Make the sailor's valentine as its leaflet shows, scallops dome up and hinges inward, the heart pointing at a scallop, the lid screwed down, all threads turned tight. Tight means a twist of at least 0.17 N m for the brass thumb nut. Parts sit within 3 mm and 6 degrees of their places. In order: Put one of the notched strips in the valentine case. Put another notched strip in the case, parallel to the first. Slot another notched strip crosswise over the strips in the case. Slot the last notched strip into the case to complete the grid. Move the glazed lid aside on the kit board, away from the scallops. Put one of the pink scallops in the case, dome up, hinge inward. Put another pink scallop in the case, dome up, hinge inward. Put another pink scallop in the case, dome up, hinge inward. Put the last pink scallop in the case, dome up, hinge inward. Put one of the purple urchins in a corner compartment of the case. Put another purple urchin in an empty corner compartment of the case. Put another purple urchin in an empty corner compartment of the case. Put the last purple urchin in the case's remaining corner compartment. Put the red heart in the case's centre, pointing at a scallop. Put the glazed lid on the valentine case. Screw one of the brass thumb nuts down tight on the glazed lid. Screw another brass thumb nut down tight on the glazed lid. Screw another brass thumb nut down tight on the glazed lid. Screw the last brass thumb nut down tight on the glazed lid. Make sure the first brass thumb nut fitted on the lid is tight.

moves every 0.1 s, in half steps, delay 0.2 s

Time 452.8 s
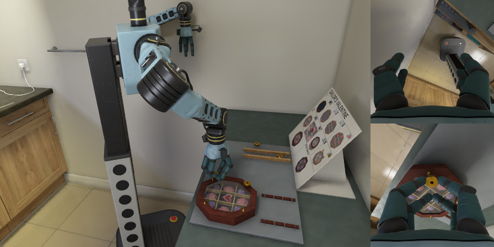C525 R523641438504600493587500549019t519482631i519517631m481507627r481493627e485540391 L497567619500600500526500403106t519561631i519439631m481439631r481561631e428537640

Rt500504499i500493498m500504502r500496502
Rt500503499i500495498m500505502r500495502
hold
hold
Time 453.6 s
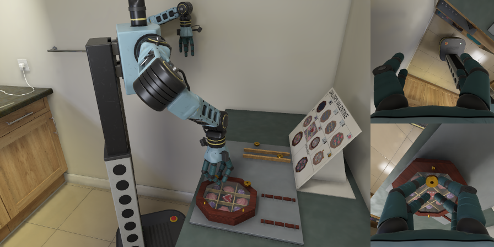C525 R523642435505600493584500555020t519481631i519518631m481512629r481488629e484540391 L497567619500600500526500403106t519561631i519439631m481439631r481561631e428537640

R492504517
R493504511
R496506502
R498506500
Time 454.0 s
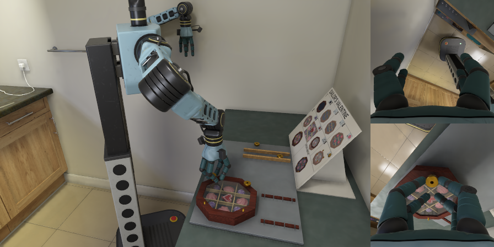C525 R521642439505600493584500555020t519481631i519518631m481512629r481488629e487541391 L497567619500600500526500403106t519561631i519439631m481439631r481561631e428537640

R498506500
R498506500
R498506500
R498506498
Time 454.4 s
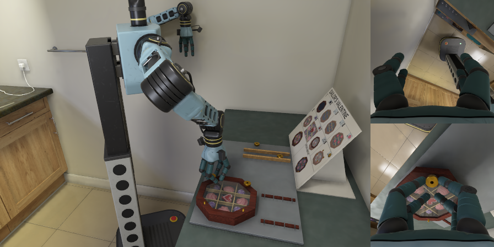C525 R521643440504600493584500554020t519481631i519518631m481512629r481488629e488541392 L497567619500600500526500403106t519561631i519439631m481439631r481561631e428537640

hold
hold
Ri500494499
hold
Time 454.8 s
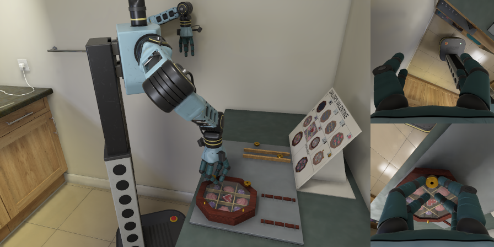C525 R521644440505600493584500555020t519482630i519518630m481512629r481488629e489542392 L497567619499600500526500403106t519561631i519439631m481439631r481561631e428537640

hold
Ri500493498
R498500498500502500500i500492498m500499500r500501500
R498500498500516500500t500504499i500492497m500498499
R496500496500536500500
R489500495500572500500
R485500495500604500500
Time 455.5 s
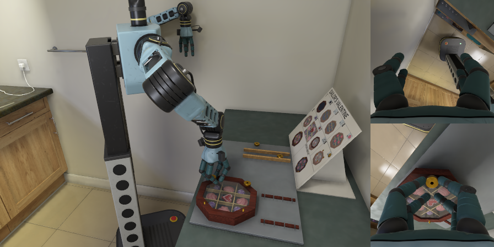C525 R521644440504600493586500550019t519482630i519517631m481511629r481489629e489542392 L497567619499600500526500403106t519561631i519439631m481439631r481561631e428537640

R481500496500626500500t500505499i500490497m500498500r500502499
R482500500500634500500t500506498i500489496m500497499r500504498
R480500502500638500500t500507498i500487495m500495498r500505498
R480500506498638500500t500508498i500485495m500495498r500506498
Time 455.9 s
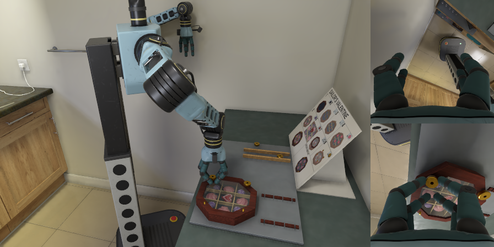C525 R519644439499600492600500492019t519482630i519517631m481509628r481490629e489542392 L497567619499600500526500403106t519561631i519439631m481439631r481561631e428537640

R483500510500638500500t500509497i500484494m500495498r500505498
R485500512500636500500i500483494m500495498r500505498
R487500513500636500500t500509497i500483493
R489500515500636502500
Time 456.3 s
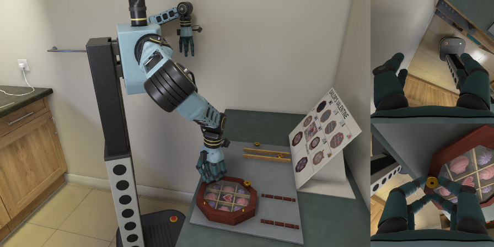C525 R516644441494600495562500421018t519483630i519517631m481506627r481493627e490541392 L497567619499600500526500403106t519561631i519439631m481439631r481561631e428537640

R494500517500638502500
R498498516500638500500
R502498516500638500500
R504498516500636500500
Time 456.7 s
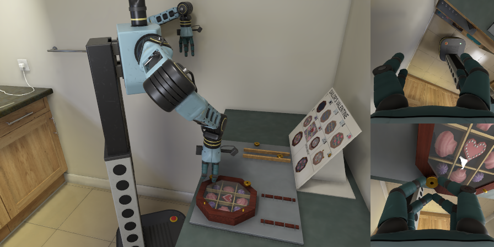C525 R516644443491600501485500401018t519483630i519517631m481506627r481493627e489541392 L497567619499600500526500403106t519561631i519439631m481439631r481561631e428537640

R505500514500636500500
R509500511500638500500
R511500509500638500500
R513498507500638500500
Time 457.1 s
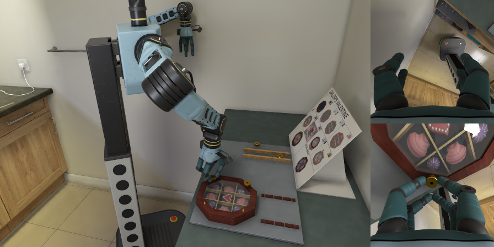C525 R517645446495600507417500444018t519482631i519516630m481506627r481493627e488541392 L497567619499600500526500403106t519561631i519439631m481439631r481561631e428537640

R514498503500636500500
R514498501500636500500
R514498497500638500500
R513498493500638500500
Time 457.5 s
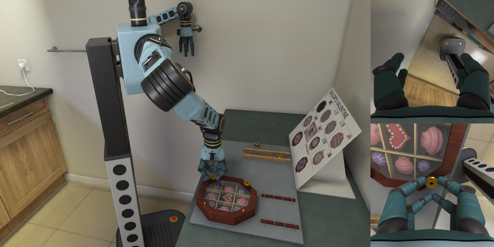C525 R520645446502600508403500522018t519482631i519516630m481506627r481493627e488541392 L497567619499600500526500403106t519561631i519439631m481439631r481561631e428537640

R511500489500638500500
R507500487500638498500
R505498485500638498500
R502498484500630500500
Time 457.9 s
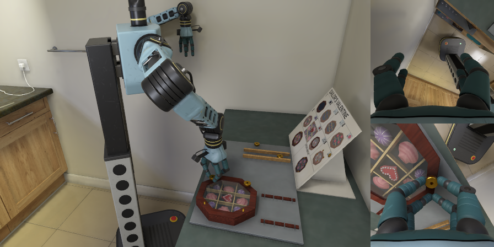C525 R522645445507600504450500587018t519482631i519516630m481506627r481493627e488541392 L497567619500600500526500403106t519561631i519439631m481439631r481561631e428537640

R501498488500592500500 L498500500
hold
hold
hold
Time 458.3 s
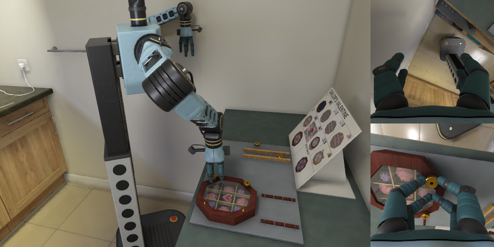C525 R523644442508600499516500599018t519482631i519516630m481506627r481493627e489541392 L497567619500600500526500403106t519561631i519439631m481439631r481561631e428537640

hold
R500500500500496500500t500508498i500488496m500496499r500504499
R502500500500486500500t500503500i500496499m500499500r500501500
R503500506500448500500t500499500i500501500m500501500r500499500
R503500512500406500500t500497500i500503500m500503500r500497500
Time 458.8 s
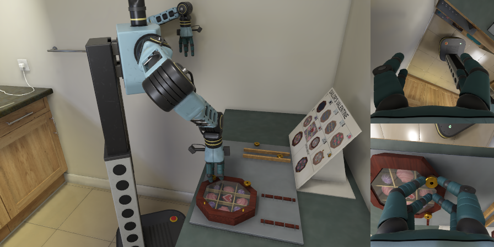C525 R523644442508600498519500598018t519482631i519516630m481506627r481493628e489541392 L497567619500600500526500403106t519561631i519439631m481439631r481561631e428537640

R500500516502374500500t500495500i500504500m500505500r500495500
R494500517502364500500t500494500i500506500m500512502r500488502
R488498517502362500500t500497500m500513503r500488503
R483498516500362500500i500503500m500511502r500490502
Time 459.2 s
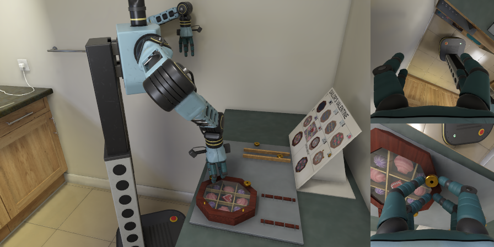C525 R523645444508600502474500597025t519478631i519520631m481509628r481491628e490541392 L497567619500600500526500403106t519561631i519439631m481439631r481561631e428537640

R479498512500362500500r500494501e496502502
R479500508500362500500m500504501r500496501e496502500
R478500504502362500500
R478500500502362500500
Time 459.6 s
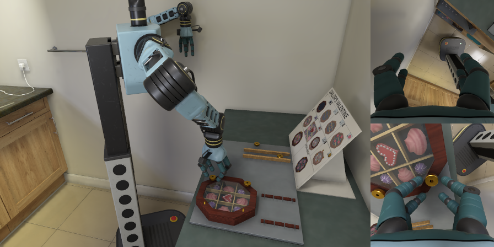C525 R521644447504600507411500546033t519475631i519524631m481522630r481479630e490541392 L497567619499600500526500403106t519561631i519439631m481439631r481561631e428537640

R479500494502362500500
R479498492500362498500
R481500488500362498500
R484500485500362500500
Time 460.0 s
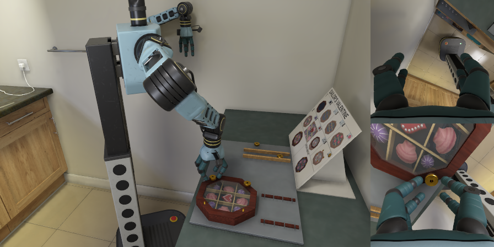C525 R517645447497600508406500466033t519475631i519524631m481524631r481477631e490541392 L497567619500600500526500403106t519561631i519439631m481439631r481561631e428537640

R488500481500362500500
R492498479500362500500
R496498478502362500500
R500500480500362500500
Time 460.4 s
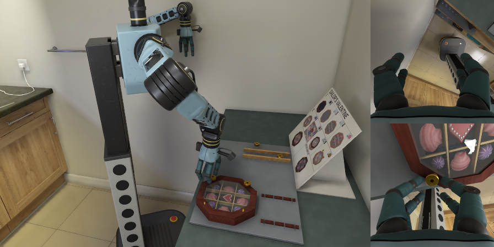C525 R515645445492600503461500408033t519475631i519524631m481524631r481477631e490540392 L497567619500600500526500403106t519561631i519439631m481439631r481561631e428537640

R504500481500362500500
R508500483500362500500
R511500485500362500500
R515500486500362500500e496502500
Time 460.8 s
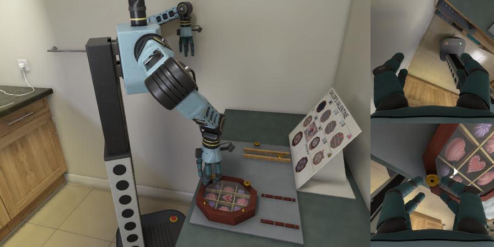C525 R515645441492600496541500409033t519475631i519524631m481524631r481477631e490540392 L497567619500600500526500403106t519561631i519439631m481439631r481561631e428537640

R515500490500362500500e494502501
R518498494500362500500
R518498498500362500500
R518500502500362500500
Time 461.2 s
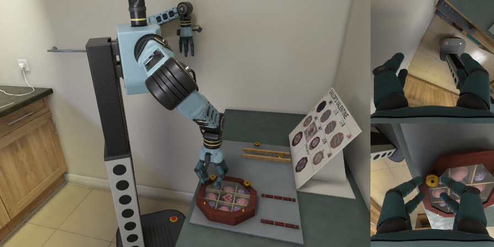C525 R518645439497600492595500469033t519475631i519524631m481524631r481477631e490540392 L497567619499600500526500403106t519561631i519439631m481439631r481561631e428537640

R519500506500362500500
R515500511500370500500
R511498509502408500500
R502498504500452500500
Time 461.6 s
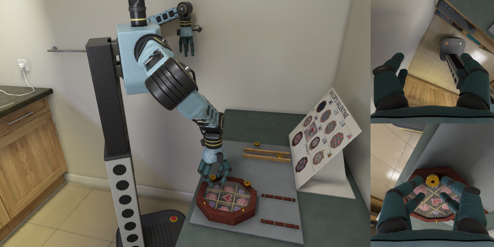C525 R521645439504600492587501549033t519475631i519524631m481524631r481477631e491540392 L497567619500600500526500403106t519561631i519439631m481439631r481561631e428537640

hold
hold
R498500500
Rt500506500i500494500m500495500r500505500
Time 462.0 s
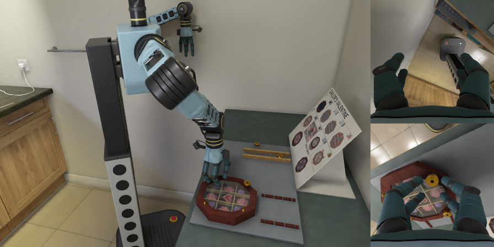C525 R523644440507600494560500580033t519475631i519524631m481524631r481477631e491540392 L497567619499600500526500403106t519561631i519439631m481439631r481561631e428537640

R498500498500502500500t500511500i500490500
R498500498500504500500t500505500i500495500m500495500r500505500
R498500498502506500500t499500500i500499500m500495500r500505500
R498500498500506500500m500495500r500505500
R498500496500510500500t500506498i500493498m500495498r500505498
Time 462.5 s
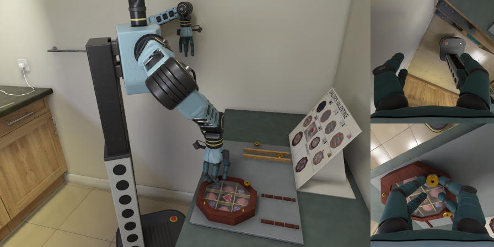C525 R523644440506600494561501579022t519482632i519520632m481519631r481481631e491540392 L497567619499600500526500403106t519561631i519439631m481439631r481561631e428537640

R498500496500516500500t500512496i500484495m500488495r500512495
R496500496500530500500t500516494i500476490m500482491r500518491
R493498495500548498500t500516494i500475489m500484492r500516492
R487498493500578500500t500516494
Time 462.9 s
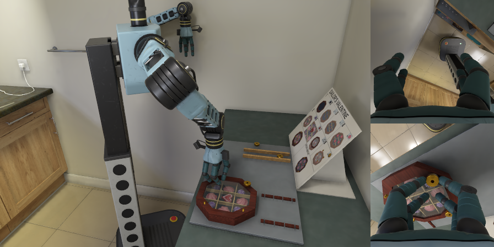C525 R522645440506600494565500576020t519482631i519519631m481512629r481488629e491540392 L497567619500600500526500403106t519561631i519439631m481439631r481561631e428537640

R483498492500606500500
R481500494500624500500
R480498496500630500500
R478498500500632500500
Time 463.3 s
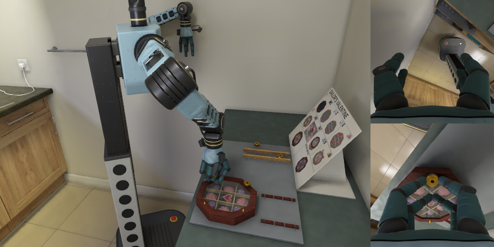C525 R521645439503600493590500544018t518483631i519518631m481506626r481494627e490540392 L497567619499600500526500403106t519561631i519439631m481439631r481561631e428537640

R478498504500632500500
R481500508498634500500e496506498 Le500498500
R483498512500634500500
R485498514500632500500
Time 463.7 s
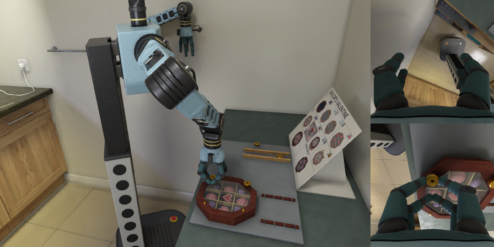C525 R518645439497600492594500467018t518483631i519518631m481506626r481494627e491540392 L497567619499600500526500403106t519561631i519439631m481439631r481561631e428537640

R487498515500632500500
R492500517500632500500
R496498519500634500500
R500498518500634500500
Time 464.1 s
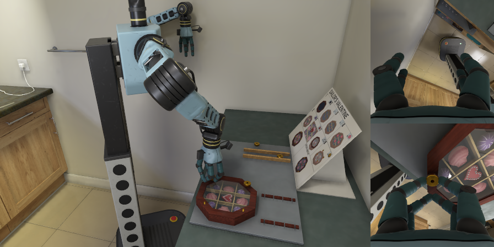C525 R515645441492600496543500410018t518483631i519518631m481506626r481494627e490541392 L497567619500600500526500403106t519561631i519439631m481439631r481561631e428537640

R502498518500634500500
R506498516500632500500
R510498515500632500500
R513498511500632500500
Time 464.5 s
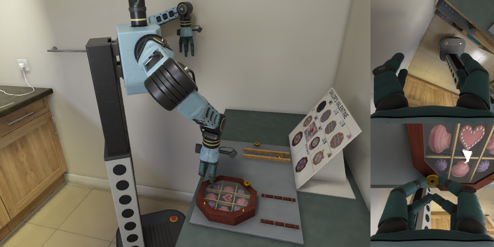C525 R515645444492600503465500406018t518483631i519518631m481506626r481494627e490540392 L497567619499600500526500403106t519561631i519439631m481439631r481561631e428537640

R515498509500634500500
R517498504500634500500
R516498502500634500500e494504499 Le500498500
R516498498500632500500e492504501
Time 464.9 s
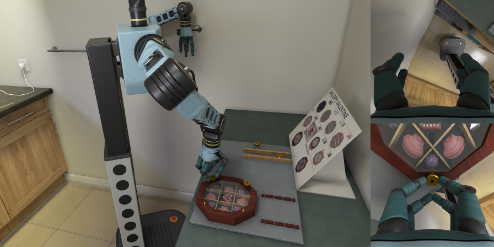C525 R517645447496600508409500459018t518483631i519518631m481506626r481494627e490540392 L497567619499600500526500403106t519561631i519439631m481439631r481561631e428537640

R516498494498632500500e494504501
R515498490498632500500
R513498489498634500500
R511498485500634500500
